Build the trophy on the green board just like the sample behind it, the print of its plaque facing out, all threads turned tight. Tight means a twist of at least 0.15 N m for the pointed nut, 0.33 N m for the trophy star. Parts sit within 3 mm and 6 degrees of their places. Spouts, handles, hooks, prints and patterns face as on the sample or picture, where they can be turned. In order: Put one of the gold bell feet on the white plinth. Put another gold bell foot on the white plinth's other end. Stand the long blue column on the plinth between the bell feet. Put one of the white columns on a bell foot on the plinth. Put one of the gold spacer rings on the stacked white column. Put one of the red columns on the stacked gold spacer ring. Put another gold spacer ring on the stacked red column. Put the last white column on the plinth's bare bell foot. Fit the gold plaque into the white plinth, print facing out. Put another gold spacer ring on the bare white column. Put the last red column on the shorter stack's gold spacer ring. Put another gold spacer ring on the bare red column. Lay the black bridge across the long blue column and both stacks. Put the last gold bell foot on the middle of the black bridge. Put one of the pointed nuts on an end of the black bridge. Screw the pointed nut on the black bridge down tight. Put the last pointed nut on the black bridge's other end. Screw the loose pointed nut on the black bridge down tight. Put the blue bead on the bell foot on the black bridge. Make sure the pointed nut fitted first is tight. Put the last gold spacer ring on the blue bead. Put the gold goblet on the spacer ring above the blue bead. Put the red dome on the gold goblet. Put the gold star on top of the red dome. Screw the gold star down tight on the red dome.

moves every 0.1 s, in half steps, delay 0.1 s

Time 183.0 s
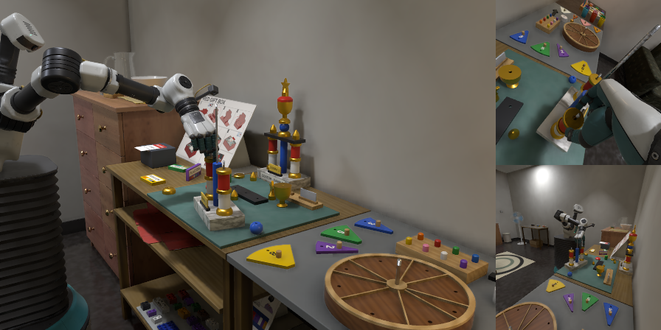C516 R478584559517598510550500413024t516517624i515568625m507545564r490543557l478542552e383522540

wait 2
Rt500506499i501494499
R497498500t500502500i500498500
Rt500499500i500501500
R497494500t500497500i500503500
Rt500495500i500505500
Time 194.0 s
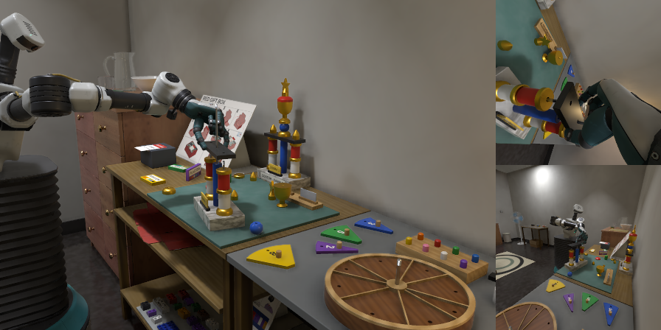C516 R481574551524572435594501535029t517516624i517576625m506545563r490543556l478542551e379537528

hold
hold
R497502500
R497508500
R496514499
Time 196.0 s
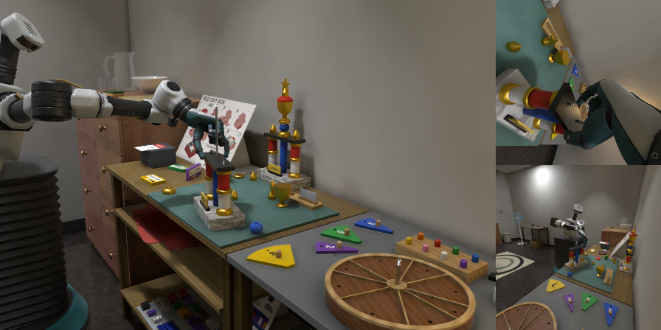C516 R480578552520575437595501531037t516511624i517582625m506545564r490543556l478541551e380537528

R478464521517516505500m500498508r500498506l500499504
R483478512t499501500i499500500m500500506r500499503l500499503
R490488505504504501500m500501504
Rr500498503l500500502
Rl501500502
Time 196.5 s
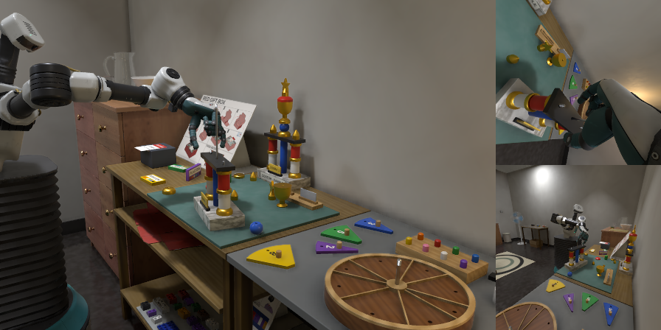C516 R477573555514580442597501524039t515510624i515584625m506544573r490540562l478539556e379530531

Rm500500501r500499503
Rt500499500i500501500
Rt500495501i499506501
R497496500t500487500i499514500r500500501
Rt500482499i500518499l500500501
Rt500484498i500515498r500501501l500500502
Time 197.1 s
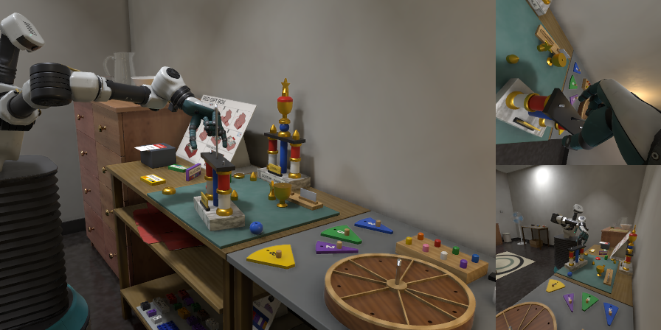C516 R477573555514580442597501524057t515498625i514598626m506544574r490539565l479539558e379530531

Rt500490498i501508498r500501501
hold
hold
hold
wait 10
R489498515507508501500t500508502i499495501
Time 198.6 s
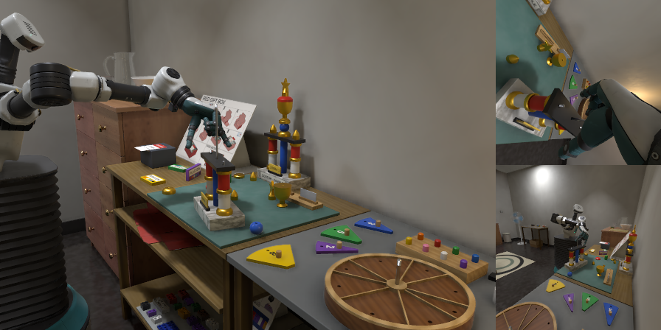C516 R477573555514580442597501524070t515488623i515602625m506544574r490540566l479539559e379530531

R483498530516514504500t500516501i499488501
R475500545524522503500t500516498
R472504550527524503500t500511495
R471512549528526502500t500509489i500494491
R469516548528526502500t500504494i500491486
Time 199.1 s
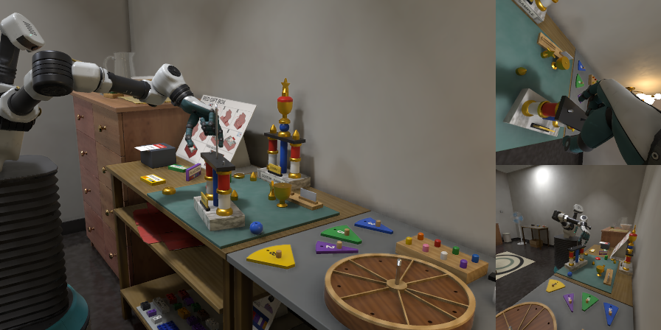C516 R472575564504589454600500510045t515506621i515590626m506544574r490540566l479539559e379520537

R469520545530526500500t500504493i500495490
R466524542531526499500t500503494i500498493
R466530539530528498500t500505496i501498500
R463534537530528498500t500509497i501492499m500500497r500500497l500500498
R464538535530526495500t500502500i500498500m499500500r500500499l501500500
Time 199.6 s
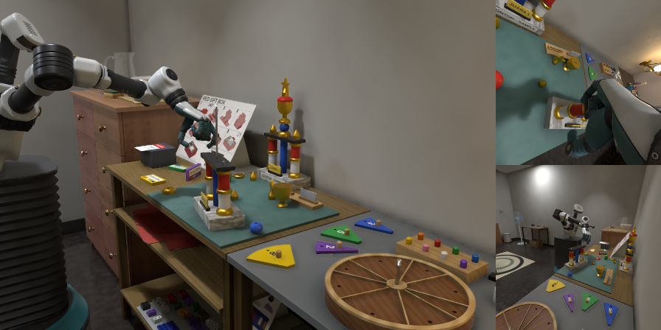C516 R465582576497597477599500487033t515514611i515580613m506544574r490540566l479539559e379520537

R463540534528526493500t500504499i500496498m500500498r500500498l500500499
R463544534527528492500t501506499i501494498m500500497r500500497l500500498
R462544535527528492500t501508498i502492498l501500497
R460548534528526491500t501505499i501495499m500500497r500500497l501501497
R460548531528526488500t500491500i499509499m500500504r500501503l500500502
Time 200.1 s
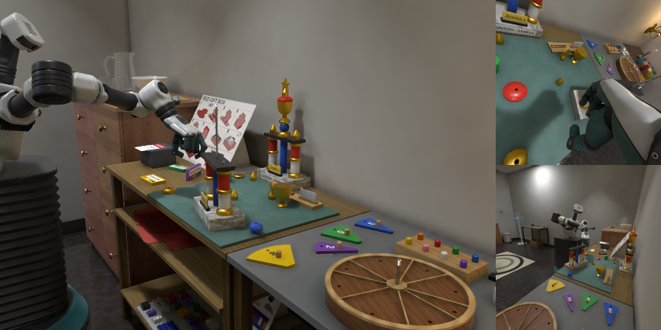C516 R456594585500600501594500465019t516523609i517571611m506544570r490540562l479539556e380534530

R460550531526528486500l500500502
R459550533526528486500t499491500
R457552531525526485500r500500502l500500502
R456552527523526484500
R456554524523526484500r500499501
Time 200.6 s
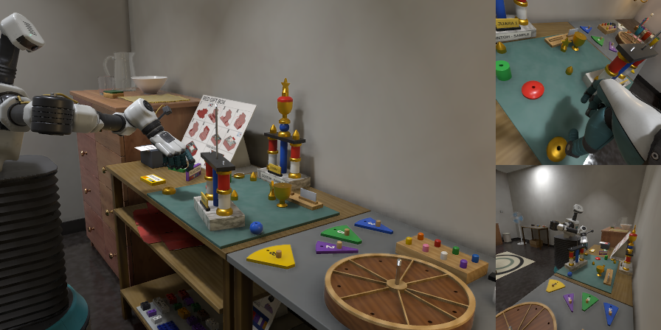C516 R447607594515596522583500445033t515514609i515581610m506544574r490541566l479539559e380553525

R457552523522526482500
R462548517521522484500
R469538512516518485500
R482522505
R492506503
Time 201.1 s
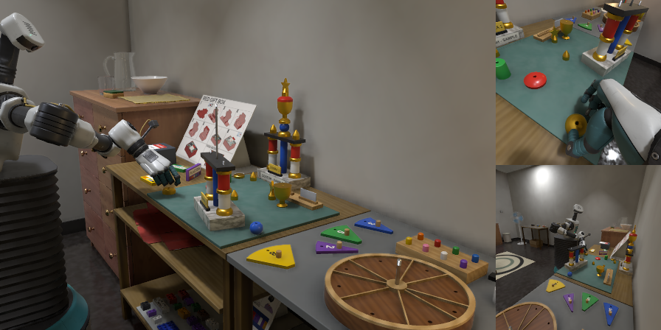C516 R439618598533589533571500430033t515514609i515581610m506544574r490540566l479539559e382553527

hold
R499496501500500500500
hold
hold
R497510500
R496522502
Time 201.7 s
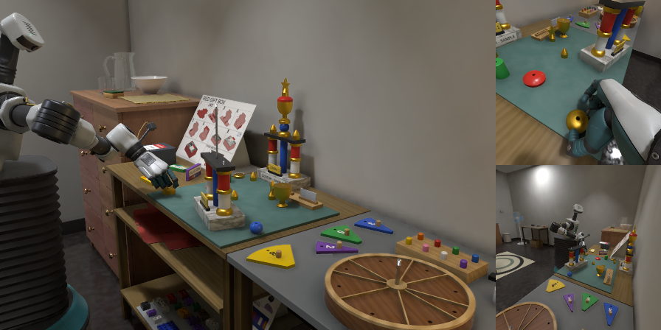C516 R439619598533588533571500430033t515514609i515581610m506544574r490540566l479539559e382552527

R496526502
R496520502
R497510500501500499500
hold
hold
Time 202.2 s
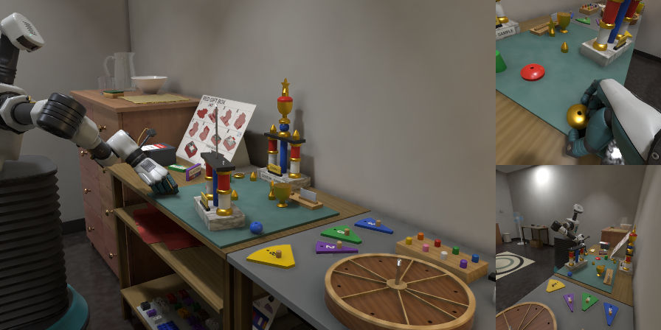C516 R439625598533588533571500430033t515514609i515581610m506544574r490540566l479539559e384550530

hold
hold
hold
hold
R499498501t501504497i501495497
Rt501505497
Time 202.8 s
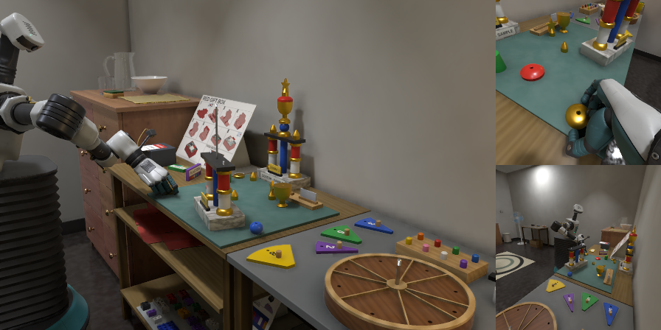C516 R439625598534588533571500430032t515514609i516580610m506544574r490540566l479539559e384550530

R499500501t501505498i501495498
Rt501505500i501495500
Rt500505500i500495500
Rt500499500i500499500
Rt500501499i500498499r500500499l500500499
Rt500504499i501495498m500500497r500500497l500500497
Rt500506499i501494498l501500497
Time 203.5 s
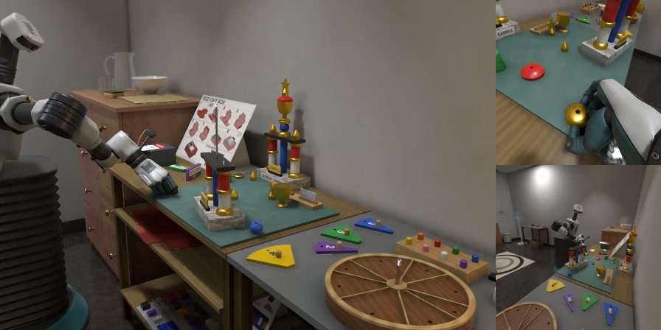C516 R439625599533588533571500430024t517519606i517574607m506544573r490540565l478539558e385549530

Rm500500497r500500497
Rt500507499i501494499m500500497r500500497l501501498
Rm500500497l501500498
Rm500500497r500500497l500500498
Rm500500497r500500497l500500498
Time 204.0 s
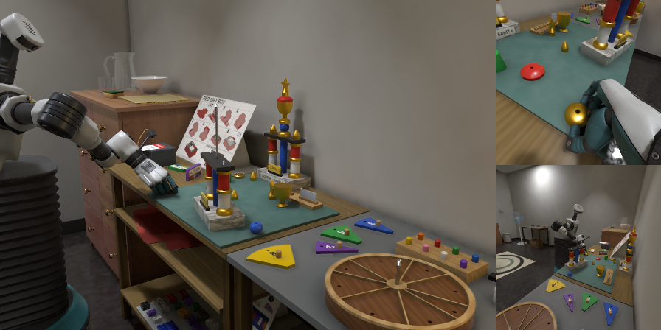C516 R439625599533588533571500430024t516520607i517573608m506544568r491540561l479540555e385549530

hold
Rm500500497r500501497l500501498
R500492500
R504468496500504500500
R509440487500506500500m500501498r499501499l500501499
R518414475500510500500e459582456
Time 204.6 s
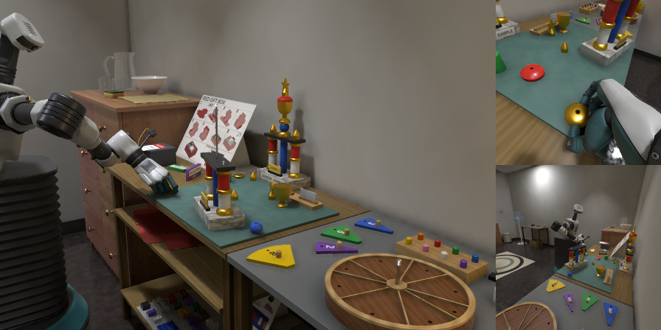C516 R440622598534588533570500428024t516520607i517573608m506544564r491541557l479541552e382552527

R527402465500514500500e464606469
R537398458500520500500r500501499e478612491
R541400453499522499500e493600513
R541402450499522499500e511556521
R541400450499522499500e512474508
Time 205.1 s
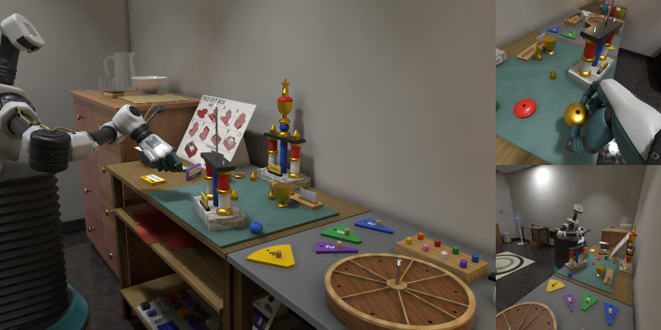C516 R448599588538588528559500420024t516520607i517573608m506545563r490542556l478542551e378575526

R541400448499522499500e508390491
R541398448499522499500e497338486
R542398449499522499500e486322495
R541400450501522499500e478334515
R542400449501524499500
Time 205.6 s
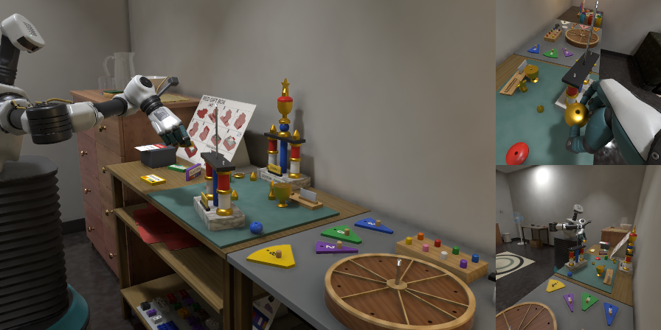C516 R459576575542588520544500410024t516520607i517573608m506545563r490542556l478542551e377540525

R543402448500524500500t501508498i501493498r500501500
R545404446499524499500
R545406446499524499500
R546406442500524500500
R547412440500524500500
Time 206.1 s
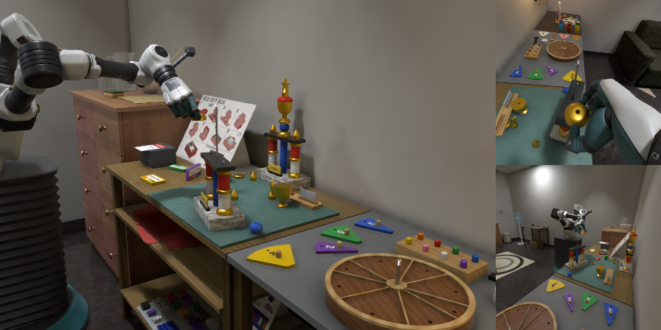C516 R471553562546588511525500403024t516520607i517573608m506545563r490543556l478542551e373511538

R547424438499526499500
R546444439499526499500
R539474446499524499500
R528498458499520499500
R513506474499514499500
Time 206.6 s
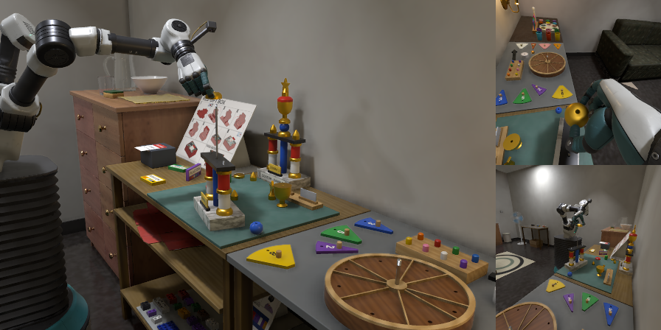C516 R482541547547588502504500400024t516520607i517573608m506545563r490543556l478542551e379505552

hold
R496496499
hold
hold
hold
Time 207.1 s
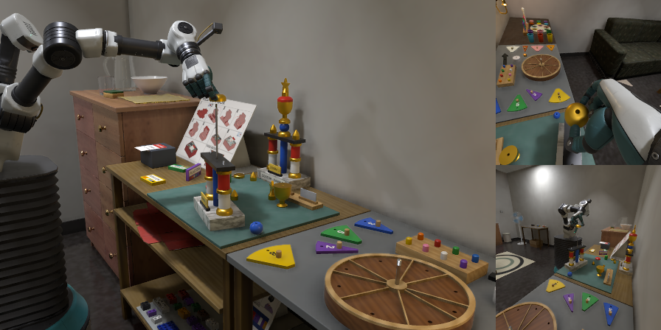C516 R484542545547588499500499400024t516520607i517573608m506545563r490543556l478542551e380506553

hold
R497498500
hold
hold
hold
R492504500501500499500
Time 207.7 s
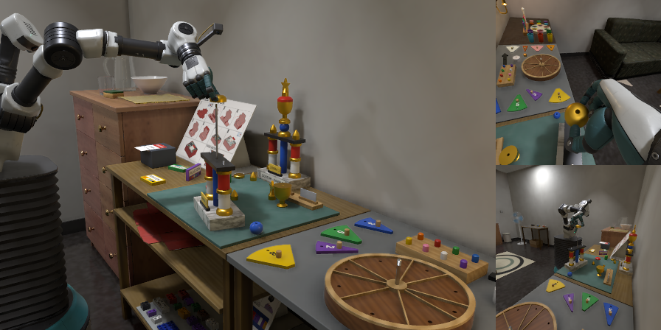C516 R484542545547588499500499400024t516520607i517573608m506545563r490543556l478542551e380506553

R487514502504500498500
R487528502
R492542500501498499500
R496566502
R497584500
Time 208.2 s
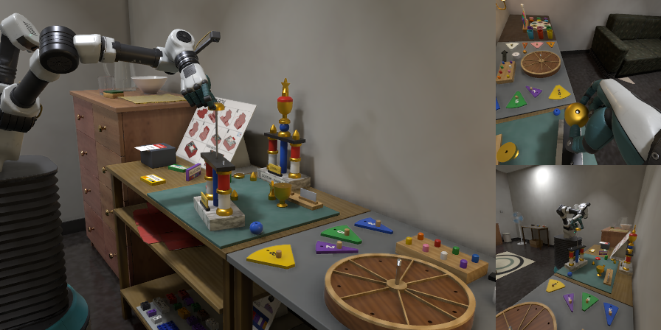C516 R483551545548588501501501400024t516520607i517573608m506545563r490543556l478542551e379510547

R497594500
R497594500
R496594502
R496590502
R496570499
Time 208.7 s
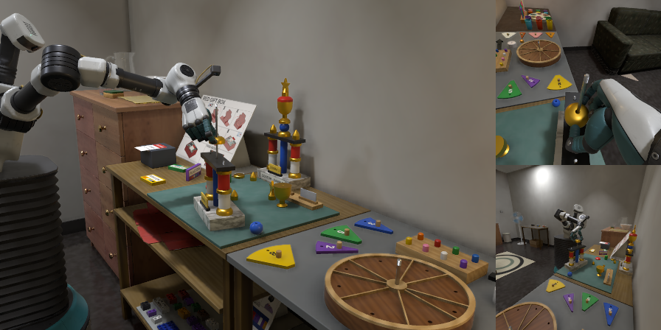C516 R483575545548588501501501400024t516520607i517573608m506545563r490543556l478542551e383522540

R496546499
R494520500
hold
R497496500
hold
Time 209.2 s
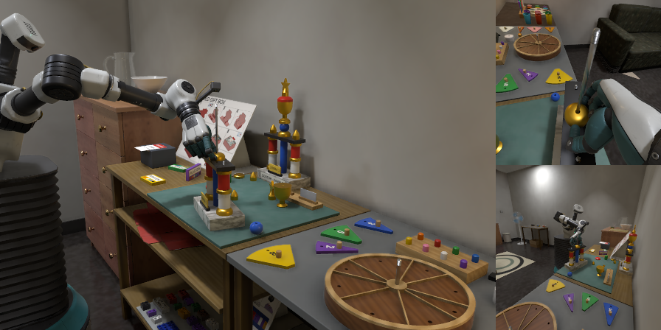C516 R483582545548588501501501400024t516520607i517573608m506545563r490543556l478542551e384526539

hold
Rt501504499i500496499
R496498502t499500500i500499500
R496496502t499498500i500502500
R494492500t499496500i500504500
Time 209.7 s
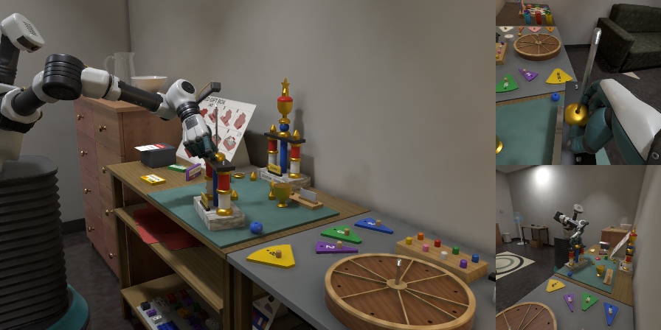C516 R483582545548588501501501400025t516519607i517574608m506545563r490543556l478542551e384525539

R483484501500496503500t499493503i499507503m500499503r500499502l500499501
R469478504499490504500m500499507r500498504l500499504
R451476509499486507500t500497502i499503502m500498507r500499503l500499503
R440478515499482507500m500500506r500499506l501499505
R442482515500482506500m500500505l501499504
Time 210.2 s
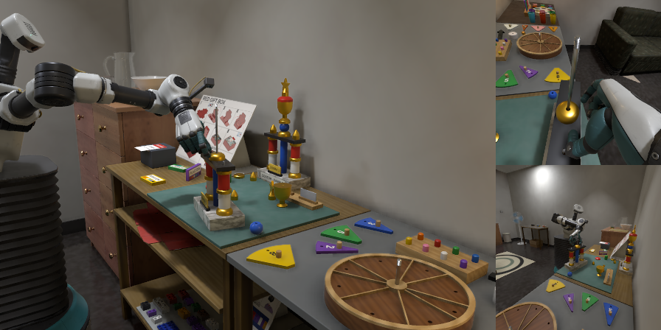C516 R475578547544590505509501400034t516513610i515581611m506543570r490541560l478540555e379534529

R454488514500486506500t500501500r500499505l501499504
R473492508499492504500r500500502l500500502
R486494503m500500501r500500502
Rl500500501
hold
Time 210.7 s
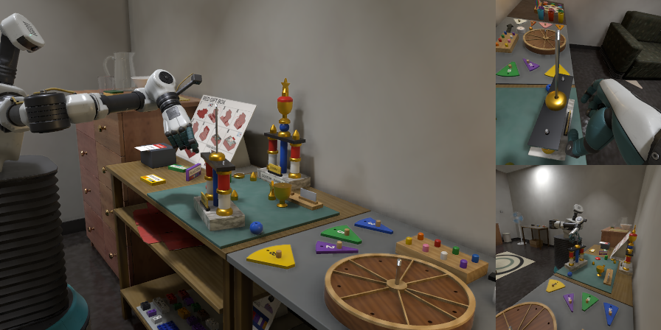C516 R469577549541591507516501401033t516513610i515581611m506543574r490541566l479539559e378546524

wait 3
Rt500498503i500503504m500500504
Rt503492510i502511512m499505523
Rt501483513i503520513m499528544
Rt497478510i505520508m499552544
Rt499483504i506509503m501555527
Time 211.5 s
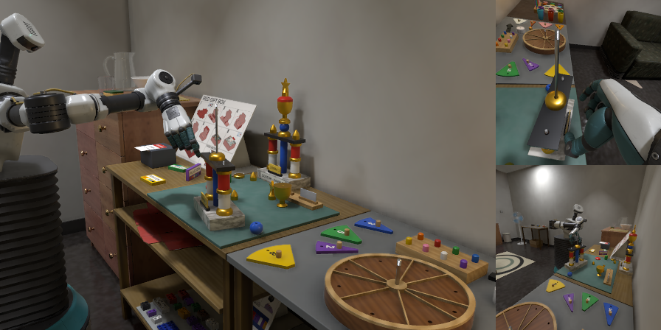C516 R469577549541591507516501401061t517501622i517598624m504556609r490541566l479539560e378546524

Rt500492500i506504500m502538507
Rt500497499m501517500
hold
Ri500501500m500502500
hold
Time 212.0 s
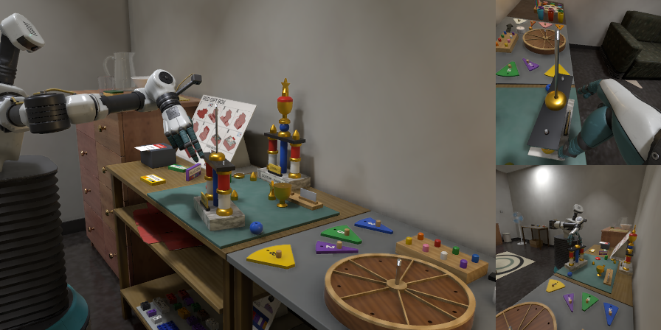C516 R469577549541591507516501401096t515488623i524606624m506606625r490541566l479539560e378546524

hold
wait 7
R496488513500490503500t500506502i500497501m500497500
R495478526499480507500t500518502i500488501m500488500
R498472537496470513500m500488500
R500472541495466514500i500489500m500488500
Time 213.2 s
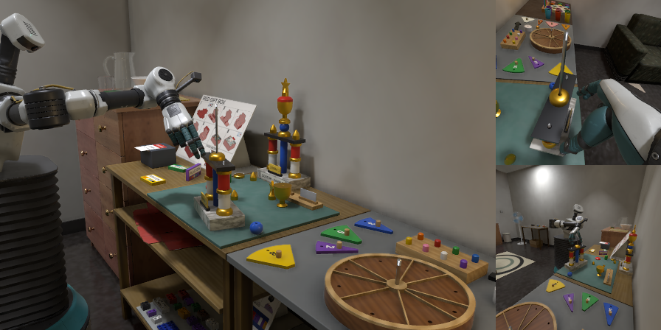C516 R469574553536593511527501404078t515502625i524595626m506596625r490541566l479539560e377540525

R506476546495464514500t500508499i500490499m500488500
R509482546495464514500t500511500i500489500m500488500
R514486546493462513500t500511500i500489500m500488500
R516488545492462512500t500504500i500494500m500493500
R517492543492464512500t500502500i500495500m500495500
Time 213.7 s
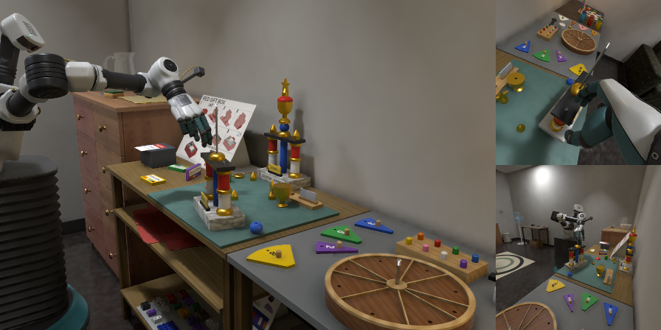C516 R471571564521597514555500417049t515516625i524580625m506579625r490541566l479539560e377521534

R520496543491464513500t500502500i500495500m500496500
R520504543489464512500i500498500m500498500
R521510542489464509500t501516497i499492499m500492498r500500498l500500498
R523518537489464509500t501505499i500497499m500497499r499500500l500500499
R525524535489464509500t500498500i501500500m500501500l501500500
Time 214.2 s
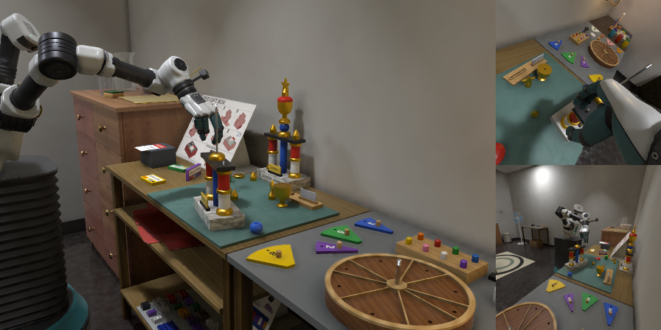C516 R476574574507599509578500437031t516526623i523572625m506572624r490541565l479539559e380511547

R527534533488464508500i501503501r500500501l500500501
R528542529486464506500
R528552526486464506500
R529558522487464505500
R529568519486464503500
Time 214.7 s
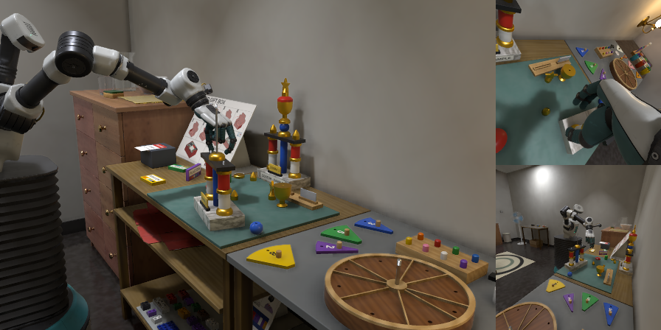C516 R484586581499600499593501464042t515518624i524575626m506576625r490540566l478539559e388512559

R532576513486464503500
R531584510487464502500
R531588507487464502500
R524582503489468500500
R518566501490474499500
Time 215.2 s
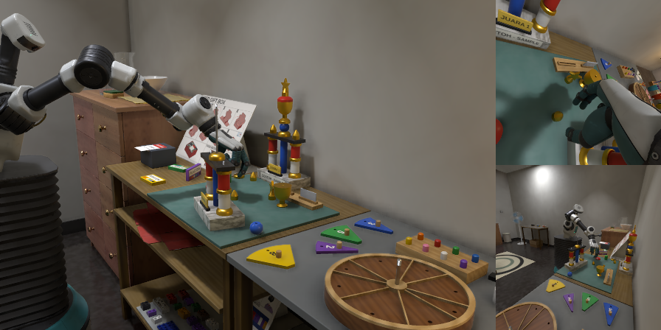C516 R492607583498599486600501493042t515518624i524575626m506576625r490540566l478539559e397522568

R508536500494484497500
hold
hold
hold
hold
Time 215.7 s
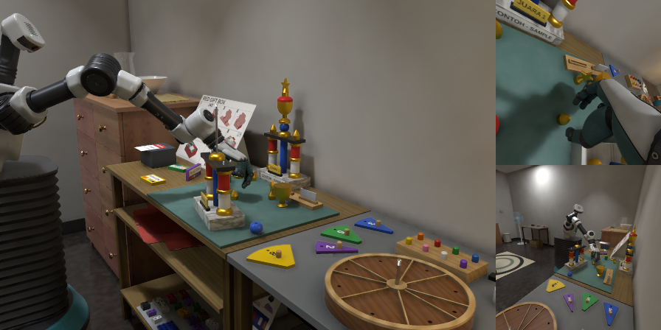C516 R494612583500599484600500500042t515518624i524575626m506576625r490540566l478539559e398526569

hold
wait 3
R493518499t500506500i500494500m500496500
R490540496
R490548496501500501500i500494500m500496500
R494534497t500504500i500494500m500496500
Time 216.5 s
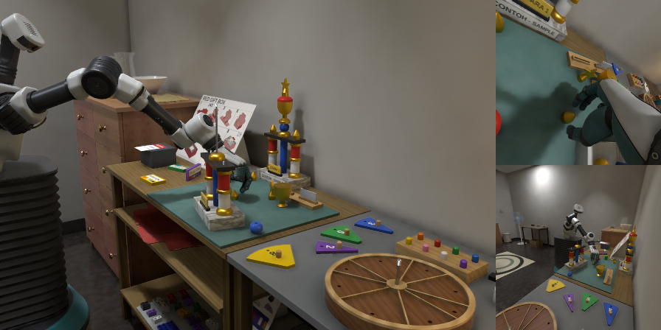C516 R493618582500599484600500500032t515524624i524569626m506572625r490540566l478539559e400529568

R497516500t500504500i500494500m500496500
Ri500494499m500496500
Rt500504500i500493499m500496500
Rt500504500i500494500m500496500
Rt500499500i499500500m500496500
